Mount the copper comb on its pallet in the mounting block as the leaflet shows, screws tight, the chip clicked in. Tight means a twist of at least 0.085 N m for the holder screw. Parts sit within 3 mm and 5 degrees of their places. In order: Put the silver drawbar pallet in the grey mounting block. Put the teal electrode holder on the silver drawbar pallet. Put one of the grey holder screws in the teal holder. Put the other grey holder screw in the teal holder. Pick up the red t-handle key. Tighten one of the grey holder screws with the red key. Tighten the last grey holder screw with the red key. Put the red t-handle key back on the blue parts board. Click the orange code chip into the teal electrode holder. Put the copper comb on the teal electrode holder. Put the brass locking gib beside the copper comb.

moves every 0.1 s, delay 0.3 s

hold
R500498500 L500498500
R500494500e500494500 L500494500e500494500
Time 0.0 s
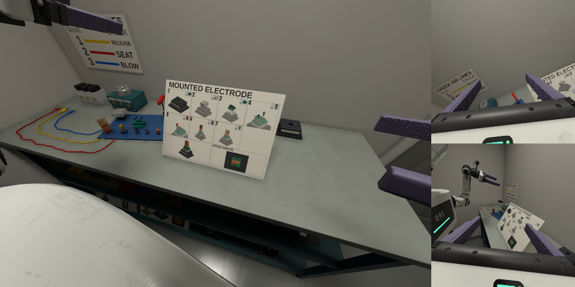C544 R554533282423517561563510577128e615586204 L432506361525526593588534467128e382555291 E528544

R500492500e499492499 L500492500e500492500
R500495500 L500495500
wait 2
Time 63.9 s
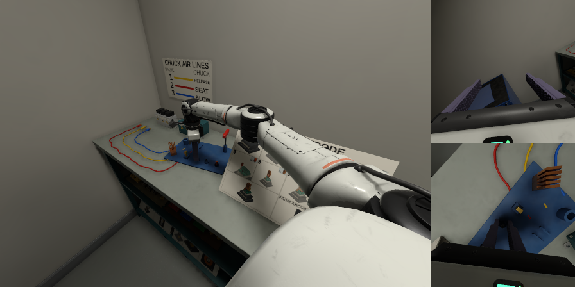C534 R477620391501600499483501599024e530546339 L355510207421526555561534571128e403560136 E458534

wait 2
R501489500
R500477500
R500466500
R500458499501499500500
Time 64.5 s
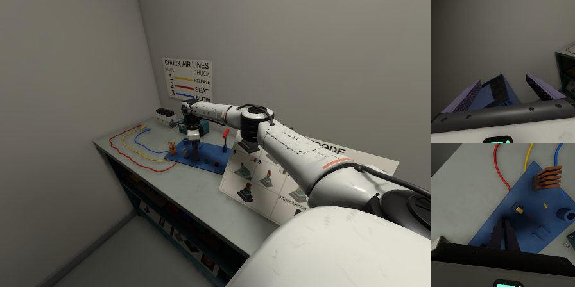C534 R477619391501600499483501599009e530545339 L355510207421526555561534571128e403560136 E458534

R501454499505494500500
R502455498509489501500
R502458498511487501500
R501460498511487501500
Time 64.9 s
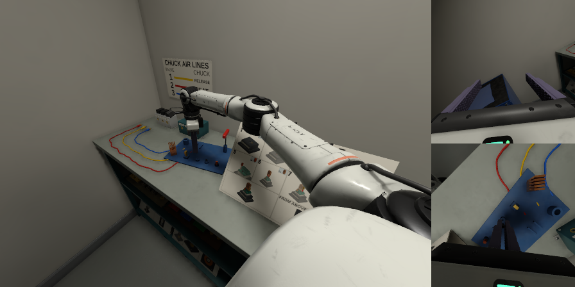C534 R477603391500600501481499598009e534536340 L355510207421526555561534571128e403560136 E458534

R500461497511486501500
R500462497511486501500
R501462498511486501500e519483497
R500461498511486500500
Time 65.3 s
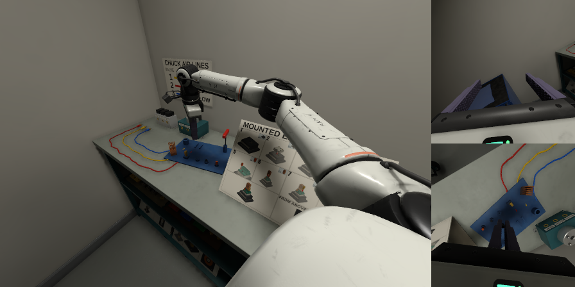C534 R478584390497598518462482591009e546528341 L355510207421526555561534571128e403560136 E458534

R500461497512486500500
R500461497512486501500
R500461498511486501500
R499464497510487501500
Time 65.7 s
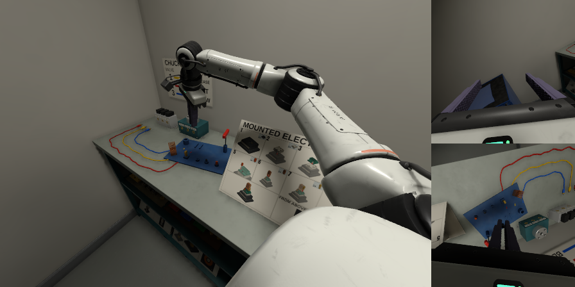C534 R478566389489593534444466575009e554522339 L355510207421526555561534571128e403560136 E458534

R499472497508490501500
R500481498506493501500
R500490500503496500500
hold
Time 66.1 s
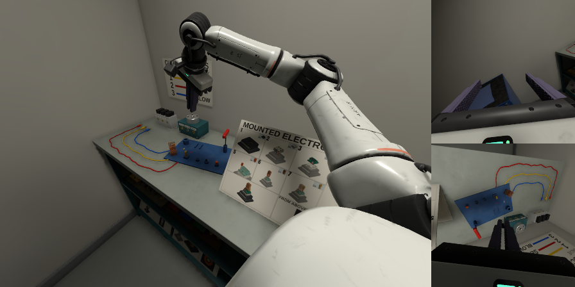C534 R478550387479586546431453555009e560518338 L355510207421526555561534571128e403560136 E458534

R499500500
hold
B500500499
B500500494
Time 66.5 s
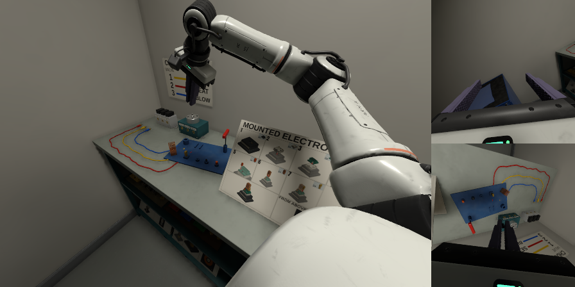C534 R478546387477584549428451550009e561518337 L355510207421526555561534571128e403560136 E458534

B500500484
B500500472
R502500501 L500500501 B500500461
L500500502 B500500451
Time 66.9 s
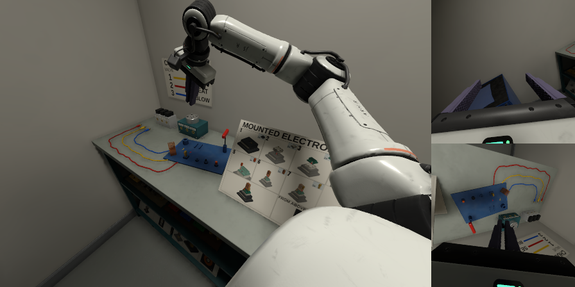C534 R478546387477584549428451550009e562518337 L355510207421526555561534571128e402560137 E458534

B500500443
R501500500 B500500436
B500500430
L501500501 B500500427
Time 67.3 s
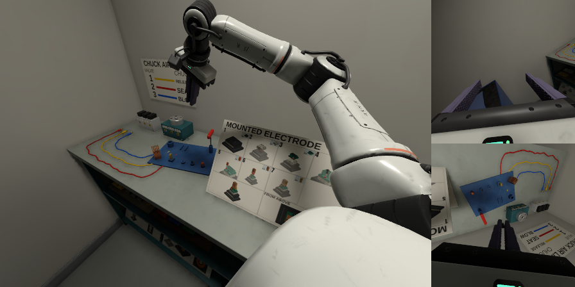C534 R478546387477584549428451550009e564518336 L355510207421526555561534571128e401559138 E458534

B500500425
R500500500500501500500 B500500425
B500500426
B500500430
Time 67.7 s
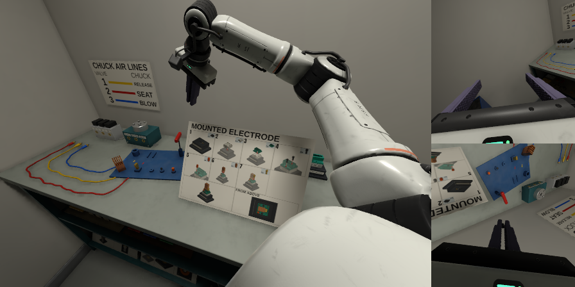C534 R478546387477584549428451550009e565518336 L355510207421527555561534571128e401559139 E458534

B500500435
B500500442
L500500499 B500500451
B500500460
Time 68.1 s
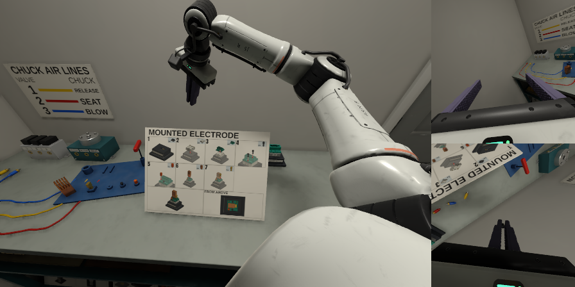C534 R478546387477584549429451551009e564518336 L355510207421527555561534571128e401559138 E458534

R499500500 B500500471
L500500499 B500500482
R498500499 L500500498 B500500493
hold
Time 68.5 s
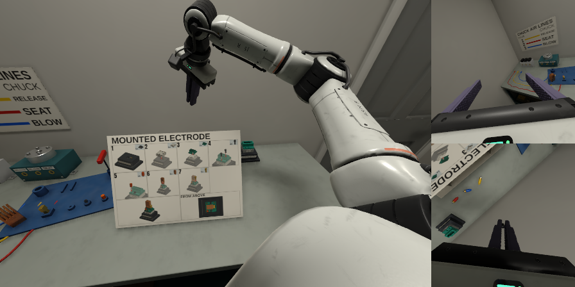C534 R478546387477584549429451551009e561518337 L355510207421527555561534571128e403559136 E458534

hold
R500500500500499500500
hold
hold
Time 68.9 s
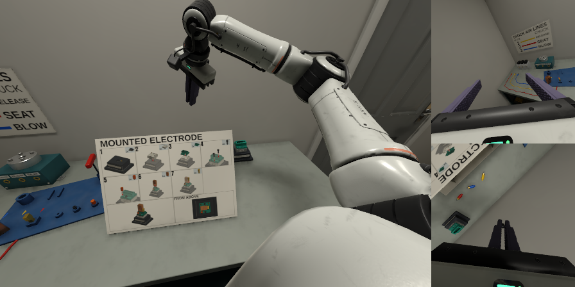C534 R478546387477584549429451551009e561518338 L355510207421527555561534571128e403560136 E458534

hold
R508506501498497498500
R518514503497493496500
R527521505495489494500
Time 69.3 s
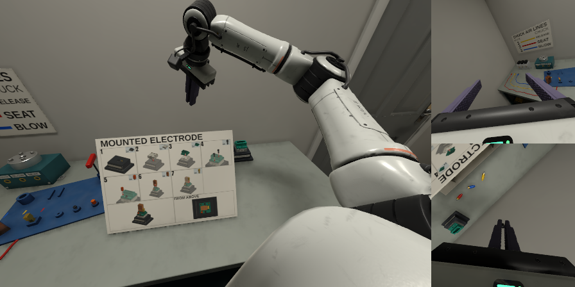C534 R478546387477584549428451550009e561518338 L355510207421526555561534571128e403560136 E458534

R532525505493486493500
R535527505493486492500
R536528505493486491500
R536528505493485491500
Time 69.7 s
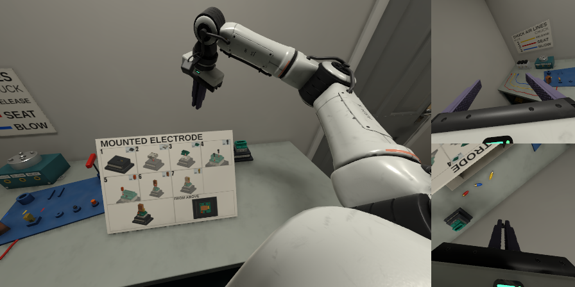C534 R486553389477588540419459543009e569523337 L355510207421526556561534571128e403560136 E458534

R537528506493485492500
R537527506493485492500
R537527505493485491500
R537527505493486491500
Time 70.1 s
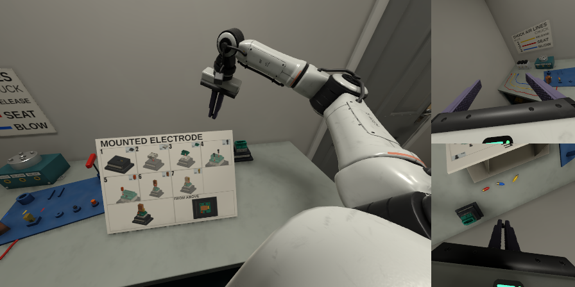C534 R501564391480594527408473528009e575527337 L355510207421526556561534571128e403560136 E458534

R537528506493486491500
R537527506493485491500
R536528506493485492500
R529533505495488493500
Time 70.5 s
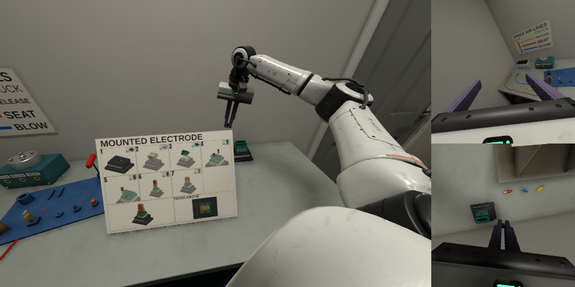C534 R519578394489599511401488506009e579532336 L355510207421526556561534571128e403560136 E458534

R520538503497492495500
R510534502499496497500
R503525501e502503499
R500513500
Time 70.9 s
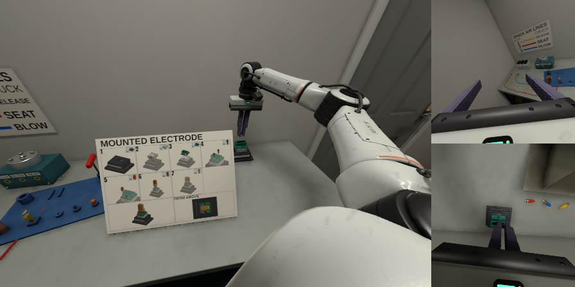C534 R533592396499600501401499486009e579536336 L355510207421526556561534571128e403560136 E458534

hold
hold
R500500500
hold
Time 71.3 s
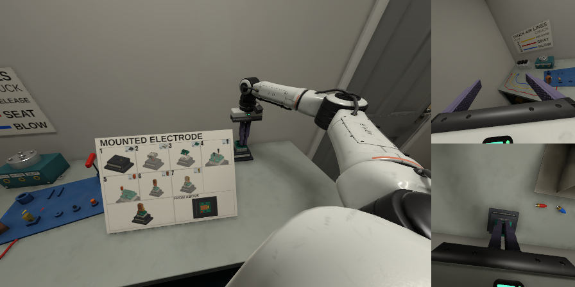C534 R535601396501600500401501484009e580536336 L355510207421526555561534571128e403559136 E458534

R500502500
R500503500499499500500
R500505500
R499506500
R500507500
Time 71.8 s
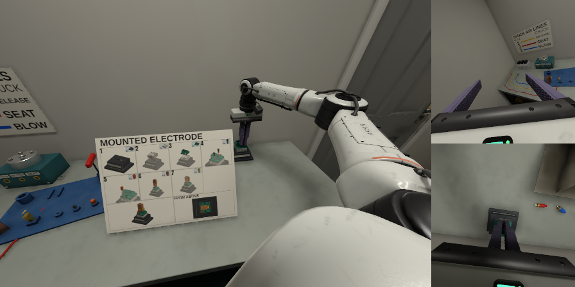C534 R535601396500600500401500484009e579536336 L355510207421526555561534571128e403559136 E458534

R500507500
R500506500
R500504500
R500502500
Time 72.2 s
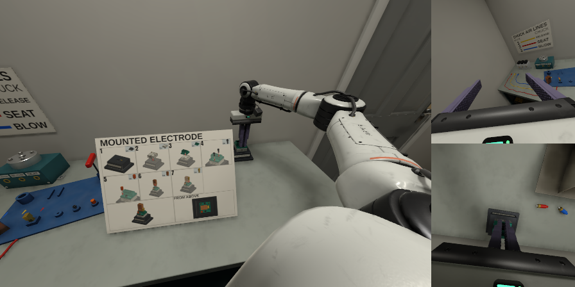C534 R535604396501600499401500483009e579537337 L355510207421526555561534571128e403559136 E458534

hold
hold
R500501500500500500512
hold
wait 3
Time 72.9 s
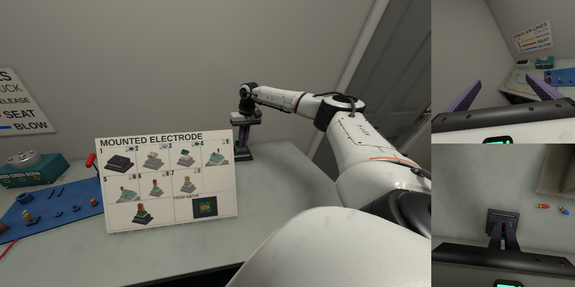C534 R535605396501600499401500484009e579537337 L355510207421526555561534571128e403559136 E458534

hold
R500494500
R500483500
R499469500500500501500
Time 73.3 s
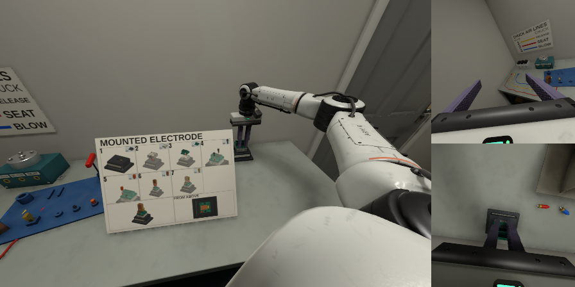C534 R535605396501600499401500484021e579537337 L355510207421526555561534571128e403559136 E458534

R498458500
R491454498501500504500
R477454495502500509500
R468457492502500512500
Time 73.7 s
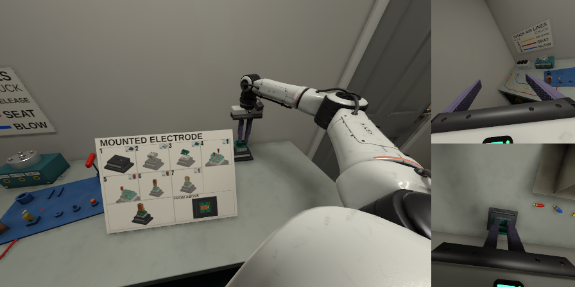C534 R535593396500600499401499484021e579534337 L355510207421526555561534571128e403559136 E458534

R462459491503500514500
R459460491503500516500
R459460491503500517500
R459460491503500516500
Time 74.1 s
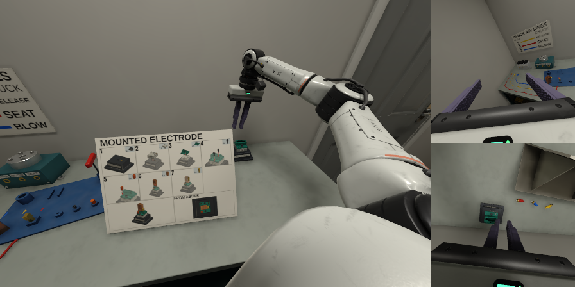C534 R522573393482598503403483483021e579530336 L355510207421526555561534571128e403559136 E458534

R459459490503501516500e499490499
R460460490503501517500
R462461491503500516500
R467466493503500514500
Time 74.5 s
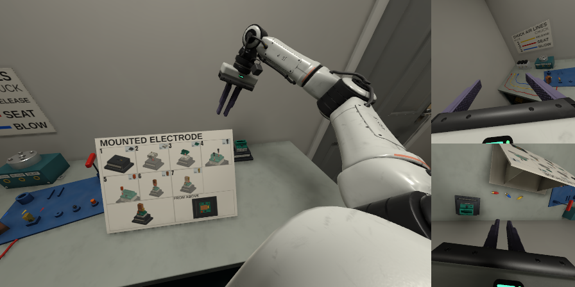C534 R503555389459591508410460483021e578527335 L355510207421526555561534571128e403559136 E458534

R474474494502500511500
R485484497501500507500
R494494499
R499499500
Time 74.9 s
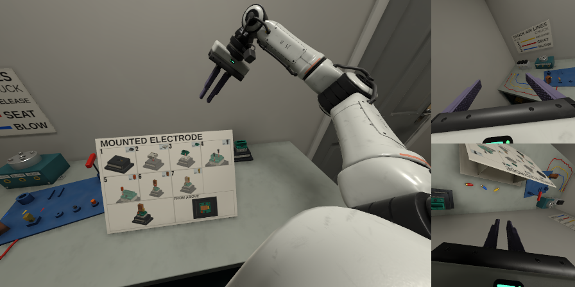C534 R489540385441580512420443481021e577525336 L355510207421526555561534571128e403559136 E458534

hold
hold
B500500503
B500500512
B500500525
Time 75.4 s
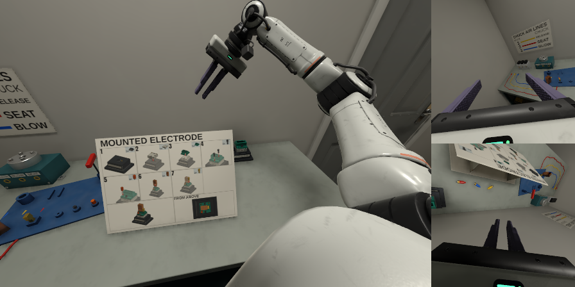C534 R487539385439578512421441481021e577525336 L355510207421526555561534571128e403559136 E458534

R499500499 B500500537
L500500498 B500500548
R499500500 L500500498 B500500557
R499500500500499500500 B500500565
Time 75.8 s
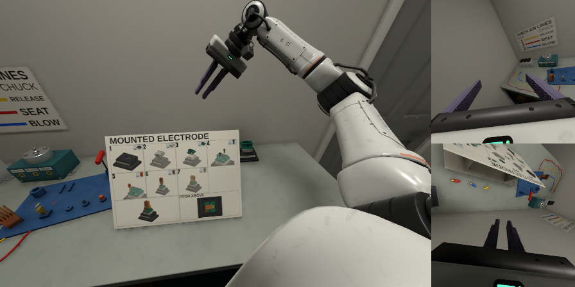C534 R487539385439578512421441481021e577525336 L355510207421526555561534571128e403559136 E458534

B500500570
R499500499 B500500573
L500500499 B500500573
B500500572
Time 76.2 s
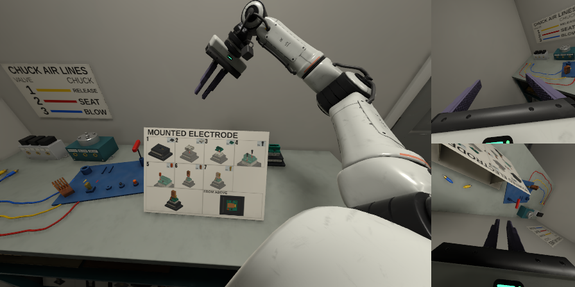C534 R487539385439578511422441480021e580525334 L355510206421526556561534571128e401560139 E458534

L500500500 B500500568
B500500561
B500500552
R501499501 B500500543
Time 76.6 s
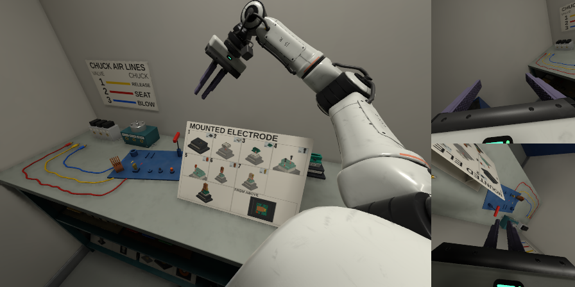C534 R486539385439578511422441480021e577525336 L355510206421526556562534571128e403560136 E458534

L500500501 B500500532
R501500500 L500500502 B500500519
hold
R502500501500501500500
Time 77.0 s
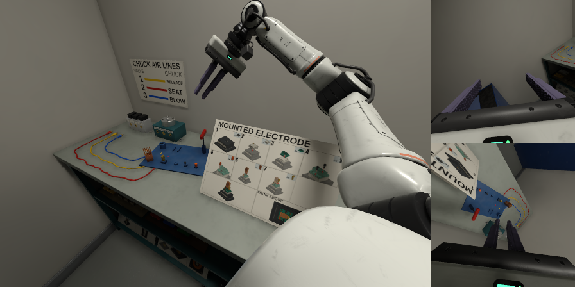C534 R487539385439578511421441480021e576525336 L355510206421526556562534571128e403560136 E458534

L500500501
hold
hold
hold
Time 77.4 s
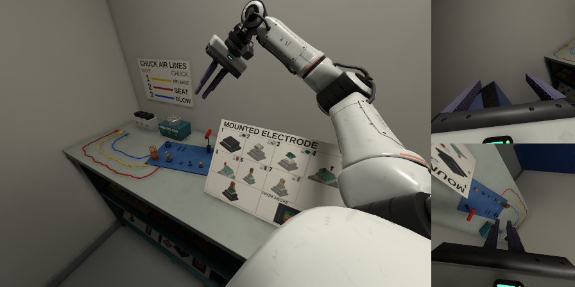C534 R487539385439578512421441481021e577525336 L355510207421526555561534571128e403559136 E458534

R500502500500500500504
R497510500499502497500
R494521500497504493500
R490533500495506490500
R488542501495508488500
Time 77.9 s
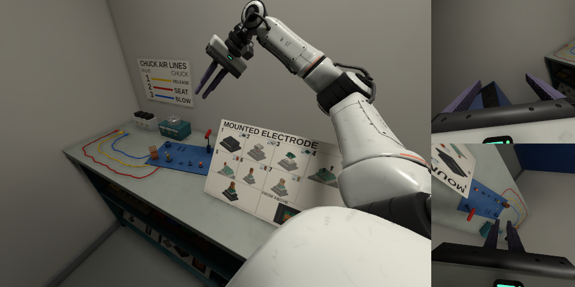C534 R487539385439579512421442481021e576525336 L355510207421526555561534571128e403559136 E458534

R487545501495508486500
R487545500494508486500
R487545499494509486500
R488545499494509486500
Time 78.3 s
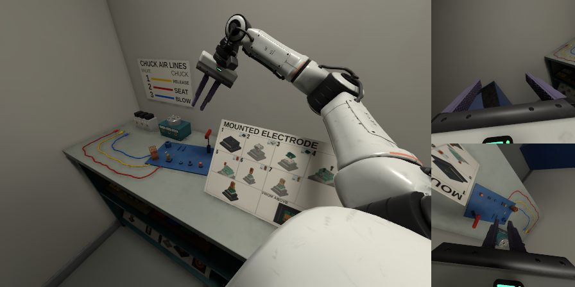C534 R482555385455588511411455493025e568526339 L355510207421526555561534571128e403559136 E458534

R488545500494508486500e461502503
R487545499494508486500
R487544499495509486500
R488545499495508487500
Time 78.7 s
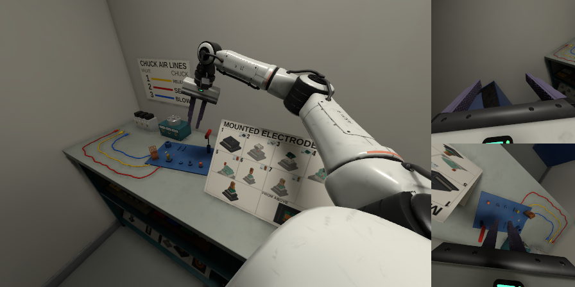C534 R477576385477597507403476509025e551527341 L355510207421526555561534571128e403559136 E458534

R491544499496506491500
R496543499498503495500
R499534500500501498500
R499524501
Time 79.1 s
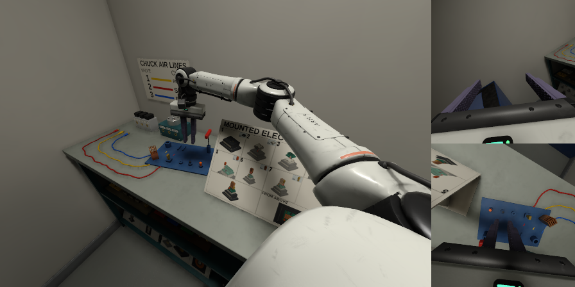C534 R471596384497600500402498522025e532533339 L355510207421527555561534571128e403559136 E458534

R499512500
R500504500
hold
hold
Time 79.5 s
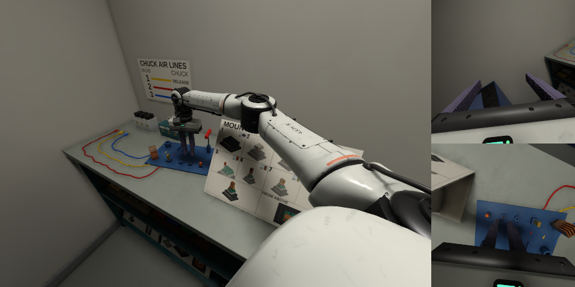C534 R471609384501600499403501524025e529539339 L355510207421526555561534571128e403559136 E458534

R500506500
R500513500
R500517500
R500516500
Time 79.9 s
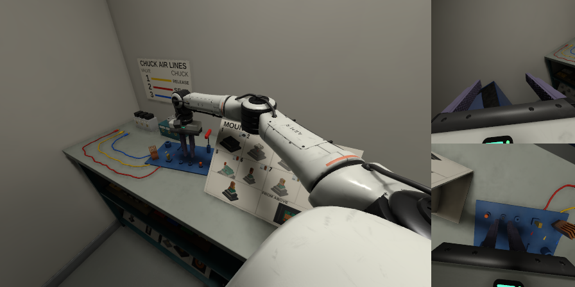C534 R471610384500600499403501524025e530539339 L355510207421526555561534571128e403559136 E458534

R501514500
R500511500
R500506500
R500502500
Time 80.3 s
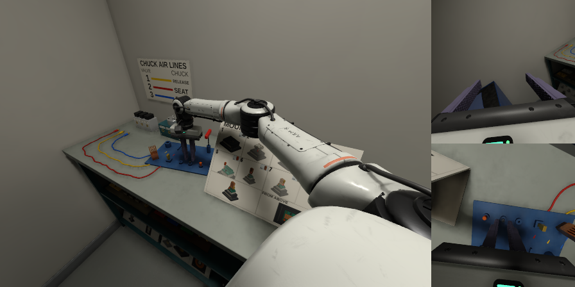C534 R471617384501600499403501524025e530543339 L355510207421526555561534571128e403559136 E458534

hold
R500500500500500500475
hold
hold
hold
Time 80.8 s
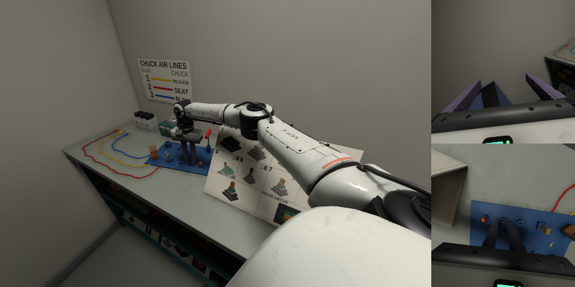C534 R471619384501600499403501524025e529543339 L355510207421526555561534571128e403559136 E458534

hold
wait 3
R500490500
R500478500
R501467500
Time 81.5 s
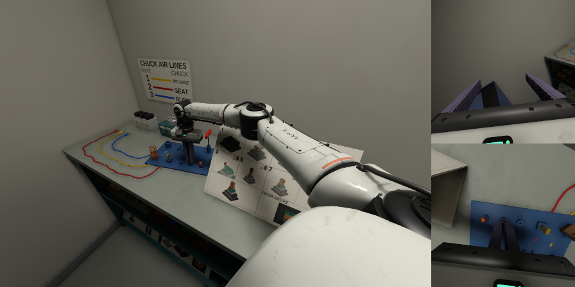C534 R471619384501600499403501524009e529543339 L355510207421526555561534571128e403559136 E458534

R503460501501499500500
R509456506506498501500
R516455511511497502500
R521457515515497504500
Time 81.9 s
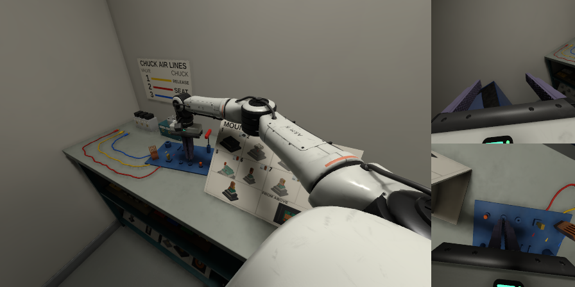C534 R471608384500600499403500524009e531537339 L355510207421526555561534571128e403559136 E458534

R523459516516496504500
R524460516516496504500e543483497
R524460517517496504500
R524460516517496504500
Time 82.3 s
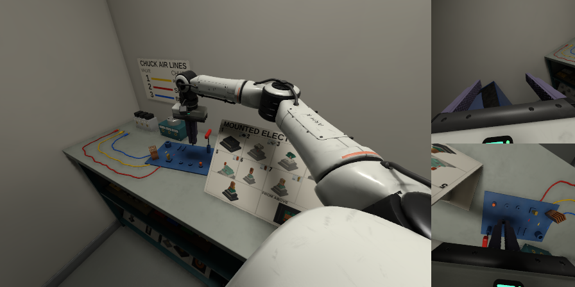C534 R479589390495598518402492518009e549528341 L355510207421526556561534571128e403559136 E458534

R523460516516496504500
R523461516516496504500
R521463515515496503500
R517470511512497502500
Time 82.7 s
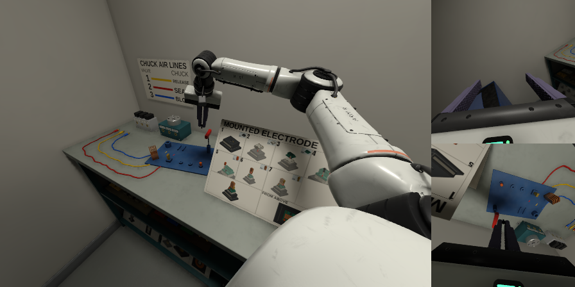C534 R489570397487589543402482508009e567524338 L355510207421526556561534571128e403559136 E458534

R512479507509498502500
R505490504
R501497502
R500500500500500500500
